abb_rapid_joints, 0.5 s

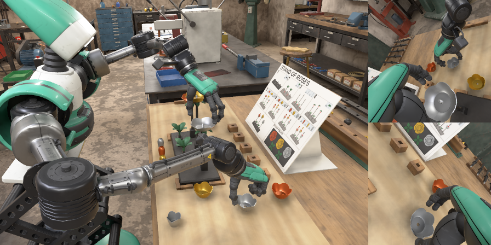R joints 93 68 -88 99 78 -48 12, 586 -283 54, 1 0 -100, 93 38 1, 62, tips 15 9 124, 24 86 125, 6 86 125, -10 40 66, -21 39 59. L joints 116 20 -87 97 83 -65 36, 499 -105 229, 2 0 -100, -70 72 -2, 82, tips 15 2 124, 24 -95 125, 6 -95 125, -10 -41 60, -21 -40 55. Torso joints 189. Base. Camera 360 -895 598, 9 89 -44, 99 -12 -4
T_ROB_R: MoveAbsJ [92.7,68.3,-88.3,99.4,78.4,-47.6,12.2], vmax, fine, tool0;
T_ROB_R: g_MoveTo 62.1;
T_ROB_R: Set_thumb [15.3,9.0,124.3];
T_ROB_R: Set_index [23.8,86.0,125.1];
T_ROB_R: Set_middle [6.1,86.4,124.9];
T_ROB_R: Set_ring [-9.8,40.1,65.9];
T_ROB_R: Set_little [-21.2,39.0,59.4];
T_ROB_L: MoveAbsJ [116.2,20.0,-86.6,97.2,83.2,-65.2,35.9], vmax, fine, tool0;
T_ROB_L: g_MoveTo 82.0;
T_ROB_L: Set_thumb [15.2,1.9,124.3];
T_ROB_L: Set_index [23.6,-94.8,125.3];
T_ROB_L: Set_middle [6.3,-95.4,125.1];
T_ROB_L: Set_ring [-9.6,-41.4,60.4];
T_ROB_L: Set_little [-21.3,-40.0,54.6];
Set_torso [189.4];
Set_base [0.0,0.0,0.0];

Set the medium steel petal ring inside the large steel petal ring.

T_ROB_R: MoveAbsJ [91.3,68.1,-88.7,99.1,77.3,-45.9,12.5], vmax, fine, tool0;
T_ROB_R: g_MoveTo 65.0;
T_ROB_R: Set_thumb [15.3,6.5,124.3];
T_ROB_R: Set_index [23.8,87.0,125.1];
T_ROB_R: Set_middle [6.1,86.4,125.8];
T_ROB_R: Set_ring [-9.6,40.1,66.5];
T_ROB_R: Set_little [-21.3,39.2,59.2];
T_ROB_L: MoveAbsJ [121.7,26.7,-83.4,97.0,88.8,-72.1,35.9], vmax, fine, tool0;
T_ROB_L: g_MoveTo 87.2;
T_ROB_L: Set_thumb [15.2,4.3,124.2];
T_ROB_L: Set_index [23.6,-97.7,125.2];
T_ROB_L: Set_middle [6.3,-97.8,125.0];
T_ROB_L: Set_ring [-10.6,-41.5,64.4];
T_ROB_L: Set_little [-21.7,-40.0,57.8];
Set_base [-0.1,0.0,0.0];
